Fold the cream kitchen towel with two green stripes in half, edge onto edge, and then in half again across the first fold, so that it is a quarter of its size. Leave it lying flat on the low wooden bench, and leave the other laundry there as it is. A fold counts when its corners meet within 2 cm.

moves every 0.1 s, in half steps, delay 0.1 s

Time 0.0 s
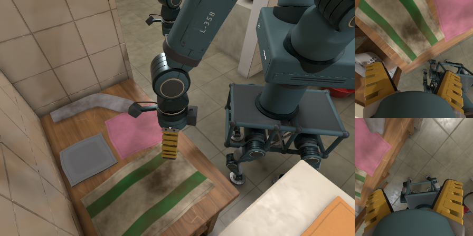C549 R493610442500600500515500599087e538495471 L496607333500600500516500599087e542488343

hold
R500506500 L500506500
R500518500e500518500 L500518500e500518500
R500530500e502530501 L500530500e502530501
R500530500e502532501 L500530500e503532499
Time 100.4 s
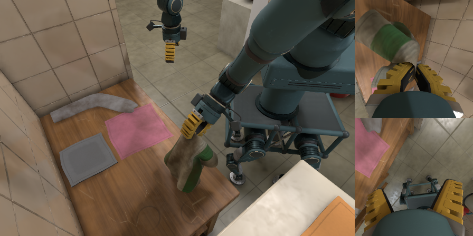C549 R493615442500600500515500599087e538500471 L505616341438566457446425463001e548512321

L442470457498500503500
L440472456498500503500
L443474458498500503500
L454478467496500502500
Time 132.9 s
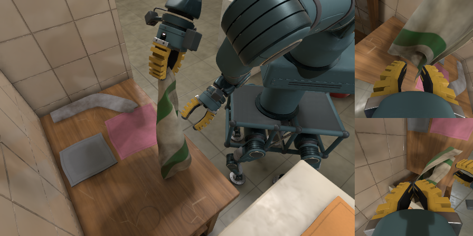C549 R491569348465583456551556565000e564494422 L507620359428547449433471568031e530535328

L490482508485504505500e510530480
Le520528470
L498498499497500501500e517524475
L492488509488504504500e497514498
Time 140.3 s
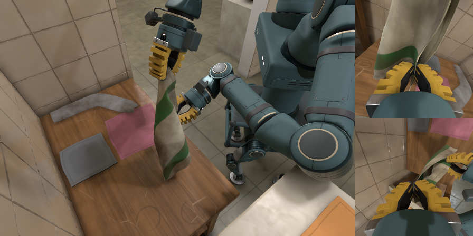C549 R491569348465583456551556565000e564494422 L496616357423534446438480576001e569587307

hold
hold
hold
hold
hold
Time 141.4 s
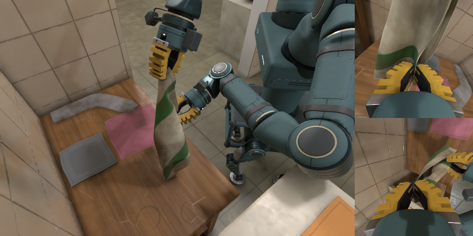C549 R491569348465583456551556565000e564494422 L496616357423534446438480576001e567585307

Le437414504
Le439418512
Le440420517
Le442424526
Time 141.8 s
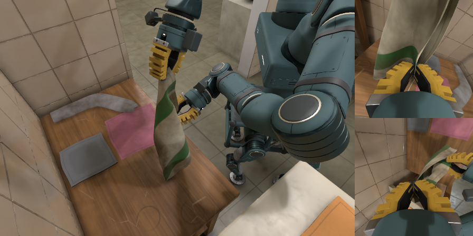C549 R491569348465583456551556565000e564494422 L496616357423534446438480576001e551564309

L500500500500500500500e441422532
Le443428536
L500500500e451434538
Le469458528
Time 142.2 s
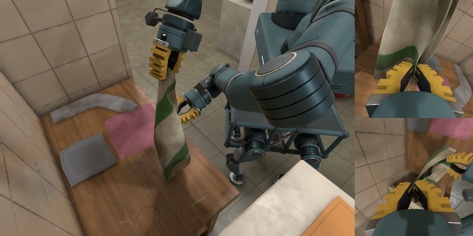C549 R491569348465583456551556565000e564494422 L496616357423533446438480576001e540548316

hold
hold
hold
hold
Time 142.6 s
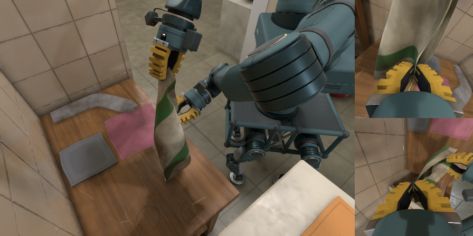C549 R491569348465583456551556565000e565494422 L496616357423534446438480576001e539547317

hold
hold
hold
hold
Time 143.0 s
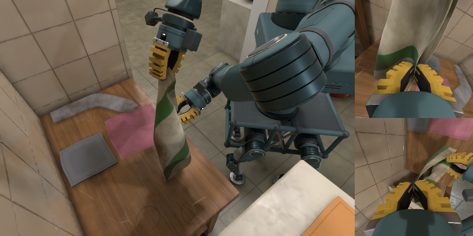C549 R491569348465583456551556565000e565494422 L496616357423534446438480576001e539547317

hold
hold
hold
R496500500497502498500 L505498489495502492500
R493500500492504498500 L508496475491506485500
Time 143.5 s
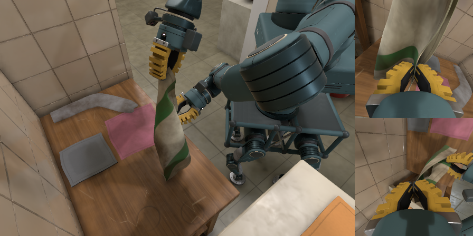C549 R491569348465583456551556565000e565494422 L496616357423534446438480576001e539547317

R488500500489504495500 L512492458486508477500
R487500499487506494500 L515492448483510471500
R484500500485506493500 L517492445482512468500
R485500498484506495500 L516492447482512468500
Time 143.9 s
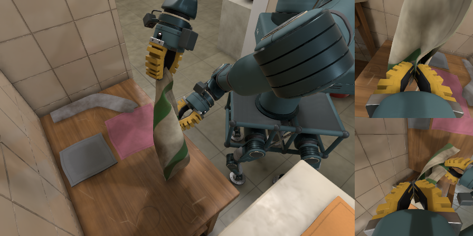C549 R488569348466580450555560558000e560495425 L498615348426541447441499581001e544532315

R484498500484506495500 L516492447479512469500
R484500500485508493500 L516490447479512469500e531438500
R483500501487506494500 L513486447481512470500
R483500501489504495500 L512480446481512470500
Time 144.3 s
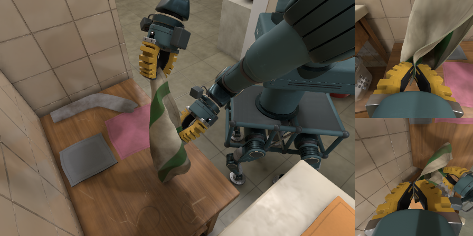C549 R485569348467576444560563549000e555496429 L502613337431549447451523584001e550519315

R481500505490502497500 L509470447479514469500
R481500505490500497500 L507462450478514470500
R478500505 L504454451478514470500
R478500505495498497500 L501450452480514471500
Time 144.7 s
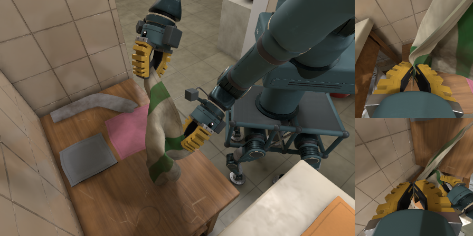C549 R481569349468572439562565544000e551499433 L503607326437555445466544583001e556503320

R482500506 L500454458482512475500
R485500505497498498500 L500466469485510482500
R493500500498498499500 L499482483
L500492493
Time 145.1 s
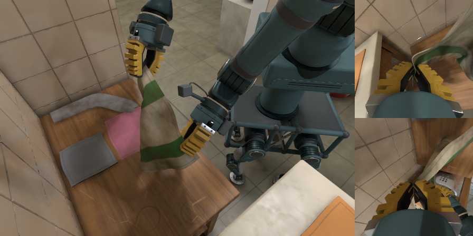C549 R478569350470572437563565543000e548501434 L503598318441558443481558579001e561493325

hold
hold
hold
hold
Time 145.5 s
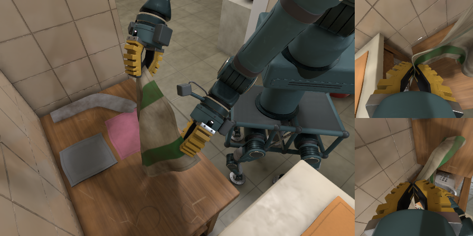C549 R478569350470572437563565544000e548501434 L503598318441558443481559579001e561493326

hold
R500500504501500498500 L501490498497502493500
R499502506503498495500 L503480495497506486500
R499502509502498492500 L505464491495510481500
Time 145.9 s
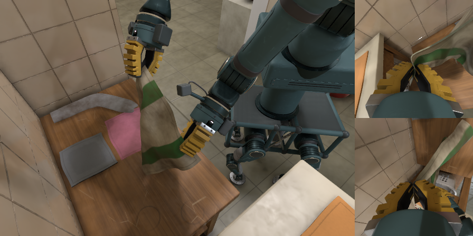C549 R477569350471572437563564544000e548501434 L503597318443559443484560578001e563490327

R500504512502498489500 L508456491494512475500
R500506512503498488500 L507448488493514473500
R500504512505498489500 L509448489493516470500
R501504510505498489500 L508450491492516471500
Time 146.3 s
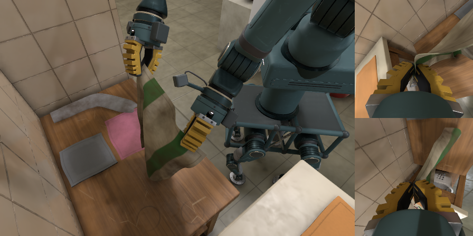C549 R477570352476575438566559546000e547502435 L505589316448565445499564577001e568482334

R503506511506498487500 L508448491491516473500
R502506513508498486500 L507448493491518473500
R503504511508500486500 L508452495491518476500
R503504507507500488500 L507462497493516481500
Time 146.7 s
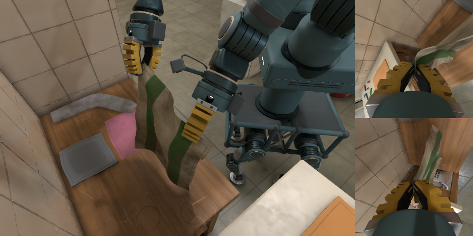C549 R478571355484579441571551549000e546504435 L506578314454571447521567571001e576473342

R504504505508500491500 L504472498494512487500
L501486498
L501494498
hold
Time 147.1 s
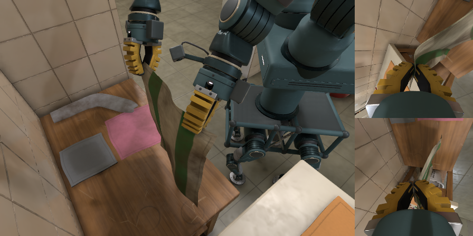C549 R478572356489583445574544552000e546505433 L507572314457573447533567566001e581470346

hold
hold
hold
hold
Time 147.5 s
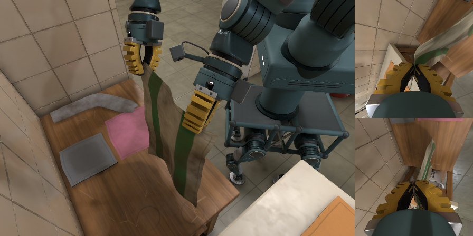C549 R478572356489583445574544552000e546505433 L507572314457573447533567566001e581470346

hold
hold
hold
L500500500498502499500
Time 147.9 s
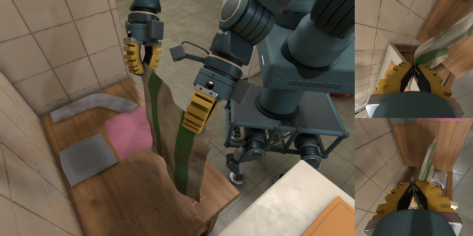C549 R478572356489583445574544552000e546505433 L507572314457573447533567566001e581470346

hold
L500500500500500500500
hold
hold
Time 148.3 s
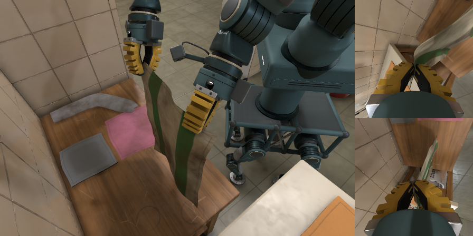C549 R478572356489583445574544552000e546505433 L507572314457573447534567566001e581470346

hold
hold
hold
hold
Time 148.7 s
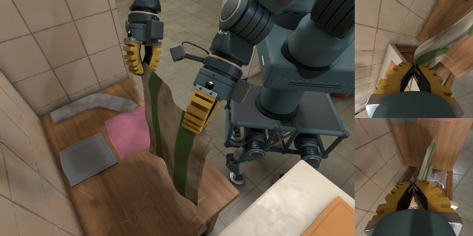C549 R478572356489583445574544552000e546505433 L507572314457573447534567566001e581470346

hold
hold
hold
hold
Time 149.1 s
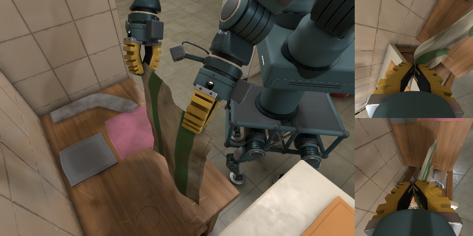C549 R478572356489583445574544552000e546505433 L507572314457573447534567566001e581470346

hold
hold
hold
hold
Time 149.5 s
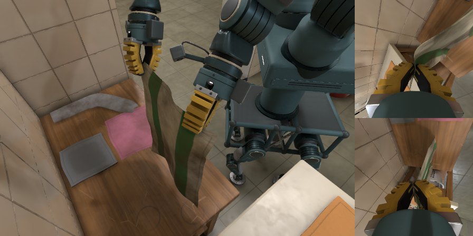C549 R478572356489583445574544552000e546505433 L507572314457573447534567566001e581470346

hold
hold
R507502504501502498500 L505502503501500498500
R516504508501504494500 L511504505502500497500
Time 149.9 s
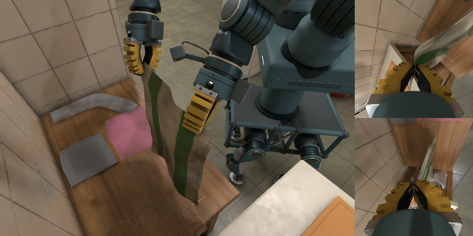C549 R479572356489583446574543551000e546505433 L508572314457574447534567566001e581470346

R528504512503506490500 L519504507503498495500
R535506516506508490500 L524506507504498493500
R541506518507508488500 L526506507506498494500
R544508520508510486500 L528508508506498494500
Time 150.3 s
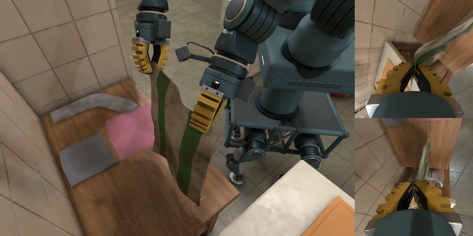C549 R484573358492585448579537549000e548501434 L511573315460576449536564568001e582469347

R544508520508510486500 L530508509507498493500
R542508519507510488500 L529508510507498493500
R544508520508510486500 L531508510507498493500
R543508522508510486500 L531508510504498493500
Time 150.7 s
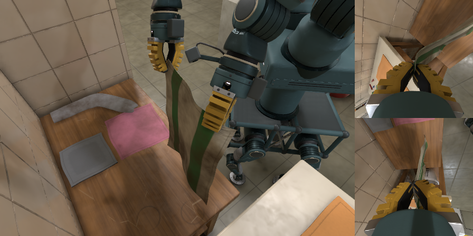C549 R494575363497589454586526544000e554494434 L518575317465581452538558572001e585468349

R542506519507508488500 L527508509504498493500
R539508517507508488500 L525508508506498494500
R531506514506506490500 L522506506506500494500
R522504511504504493500 L514502504503500495500
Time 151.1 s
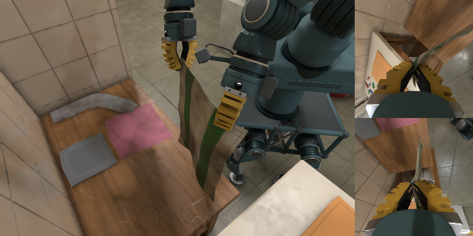C549 R502576366502591458590517540000e557490435 L524576319469584455540554574001e588467350

R513502506502502497500 L508502502
hold
hold
hold
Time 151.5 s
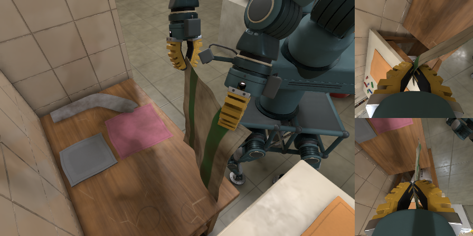C549 R504576367503591459591515540000e558490435 L525576319470584455540553574001e588467351

hold
hold
hold
R489508495499500502500 L489508495497504501500
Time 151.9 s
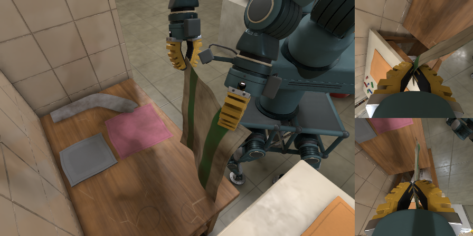C549 R504576367503591459591515540000e558490435 L525576319470584455540553574001e588467351

R479516492497500505500 L479516492495510501500
R471524487495500509500 L471524487493514500500
R469526486495500511500 L467526485492516502500
R467528485495502511500 L467528485492516502500
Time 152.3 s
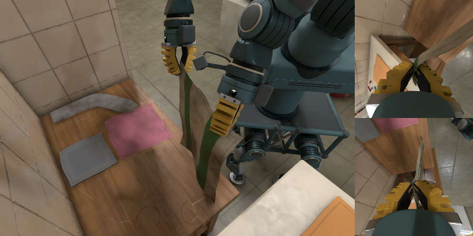C549 R499580365499590457590520539000e556492434 L520580317467583454545556569001e584469348

R468530487495502509500 L469530486490516501500
R468532487496500507500 L468530487488516500500e468528464
R471532487498500508500 L470530488489516498500e470530465
R472534485498500508500 L473532486491516499500
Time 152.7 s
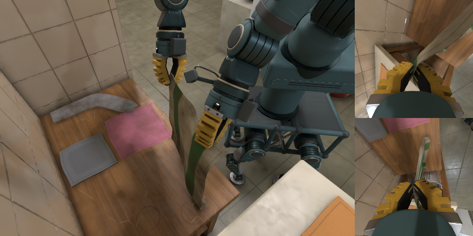C549 R493586362493589455588526539000e552498432 L513586315461579453552561560001e576474341

R471534487497500505500 L471534487489516498500
R473530491497500505500 L474530489489514498500
R480524490 L479524492492510498500
R490512494 L491514495496506500500
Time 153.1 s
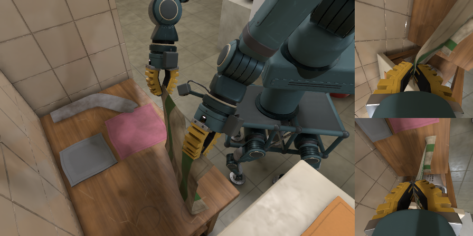C549 R487593360490588453587531538000e548506430 L508593312457576452559564549001e570480335

R496506500
hold
L500498500
hold
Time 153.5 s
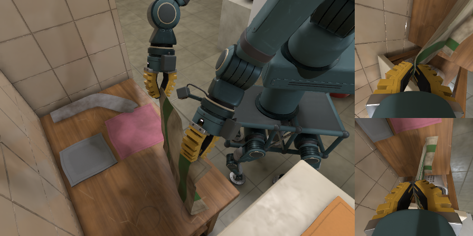C549 R486594360489588453587531538000e547508429 L507594312456576452560565547001e568482334

hold
hold
hold
hold
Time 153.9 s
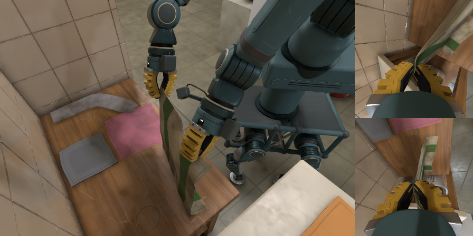C549 R486594359489588453587531538000e547508429 L507594312456576452560565548001e568482334

hold
hold
hold
hold
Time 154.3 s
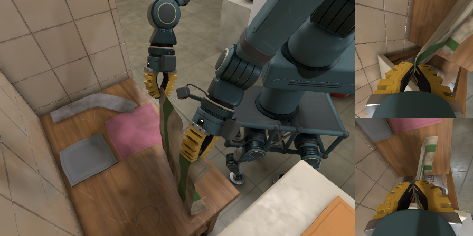C549 R486594360489588453587531538000e547508429 L507594312456576452560565548001e568482334

hold
hold
hold
hold
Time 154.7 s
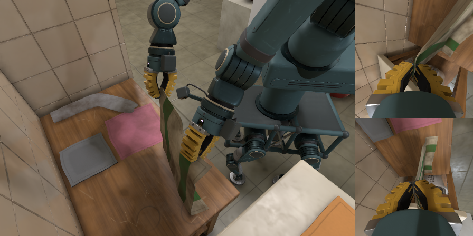C549 R486594360489588453587531538000e547508429 L507594312456576452560565548001e568482334

hold
R489510495497500505500 L489512495498502499500
R477524491495500511500 L477524491497504501500
R465538488492500516500 L465538488496506500500
R460540485491500518500 L460540485495506501500
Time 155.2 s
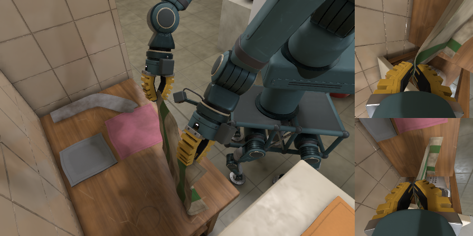C549 R483597358485586451585536537000e546510429 L504597310456575451560565546001e566485332

R457542486489502522500 L457544486493508500500
R457544483490502524500 L457544486493508500500
R458542484489500526500 L460542485494508499500
R460540485490500529500 L460540485497506498500
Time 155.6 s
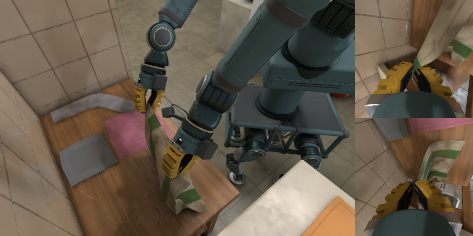C549 R474606355472579446579551534000e541519429 L495606307453573450563567540001e557494327

R461538488487502532500 L463536487497506498500e473542483
R468534487487502532500 L470532488497506498500
R470530488487504532500 L472530488497506498500
R470528488487504532500 L469530490497504498500
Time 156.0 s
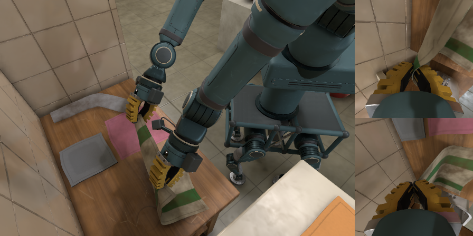C549 R466614352454565440564572528000e533533434 L487614304452573451566567535001e550504324

R470530488487502532500 L470530488498504496500
R470532488487502532500 L471532490498504496500
R473534491488502530500 L475536492497504498500
R483540494489502526500 L483540494497504498500
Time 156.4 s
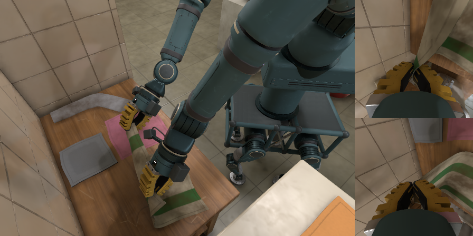C549 R460621350440548436547586520000e529551439 L481621302452573450568566531001e545511324

R499546502492500516500 L498546499e491540485
R516552508 L516550508e495544481
R529550513 L532552513e501540479
R537550516498496499500 L536548517499500502500e502536482
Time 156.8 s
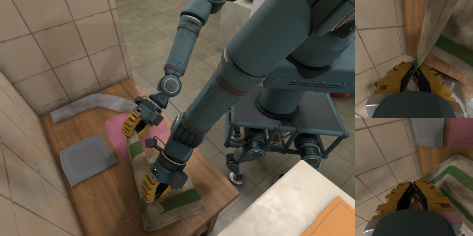C549 R462631351437541435540590517000e529563443 L484631303452573450569566530001e543519321

R541544518499496497500 L541544518498500503500e505536480
R545542518500496496500 L544542520497500505500e504536482
R545540518502496489500 L545540518497498505500e504538482
R541542521505496484500 L542540519494498506500e503542483
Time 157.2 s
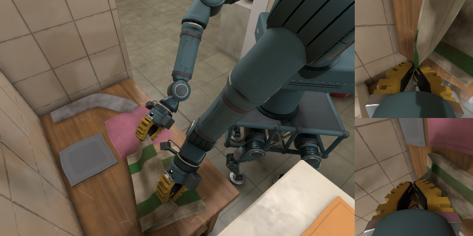C549 R470638354439542433542589518000e528566447 L491639307451571449567568529001e543525318

R541542518508498479500 L540540519493498507500e503548483
R541542518511498474500 L541542518494498510500
R537538516513498471500 L537538516494498510500
R536538515514500469500 L536536515493500512500
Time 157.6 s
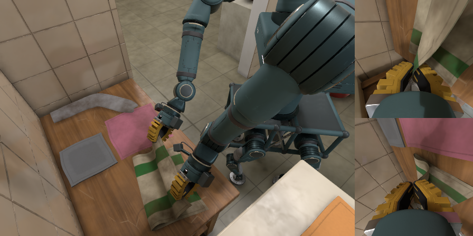C549 R478647358448555435555580524000e527564449 L500647310448565445562573528001e544535314

R532532513514500469500 L531530514494500513500
R528528512514500469500 L528528512494500513500
R523522512512500472500 L522524511494500510500
R516516508511500478500 L516518508496500507500e510536492
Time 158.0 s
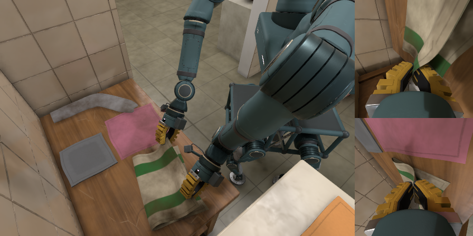C549 R485654361462571441571563531000e528558444 L506653313442558443556579524001e545545312

R511510505506500487500 L511510505498500503500e509522494
Le504510498
hold
hold
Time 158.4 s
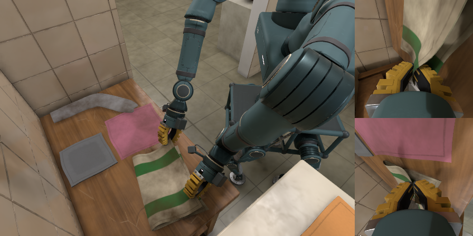C549 R487655362468576443576557532000e529556440 L508655314441556442554581523001e546550311

hold
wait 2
R504504500501502505500 L504502500502502501500
R510510503500504512500 L510506503503504502500
R514512504500504516500 L512508503503506502500
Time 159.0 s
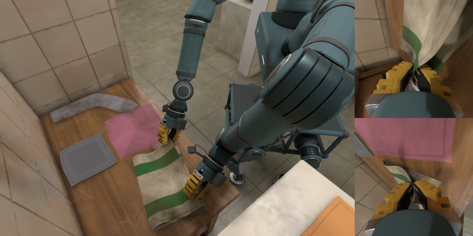C549 R487656362465575444575558532000e529556440 L508655314440556443554581523001e547550311

R511510505501504514500 L511508505503506502500
R506506501499502509500
hold
hold
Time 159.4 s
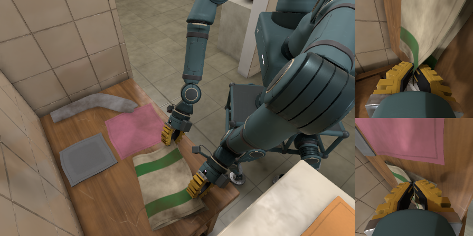C549 R489657362458572445570564531000e529558441 L510657315438556446553581523001e548551310

hold
hold
hold
hold
R500500500500500500519 L500500500500500500519
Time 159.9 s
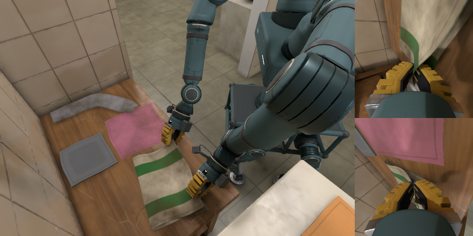C549 R489658362458572444570565530000e529558441 L510657315438556446553581523001e548551310

hold
hold
L501498498
hold
hold
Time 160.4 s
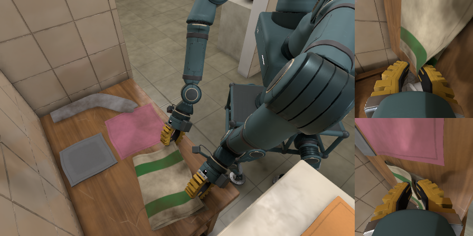C549 R489658362458572444570565530021e529558441 L510656314438556446553581523021e548551310

hold
hold
R500498500
R506496501 L507500504
R515494507 L514498508
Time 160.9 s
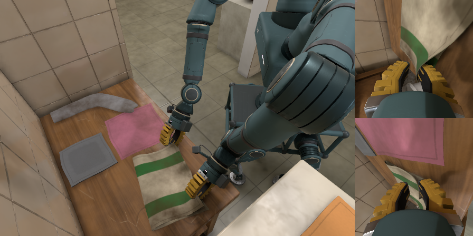C549 R489657362458572444570565530021e529558441 L510656314438556446553581523021e548551310

R523494512 L522494511
R526492511500500500504 L524492510500500500504
R529488513503500499500 L528488512501502498500
R533480515503502499510 L531482514505502496510
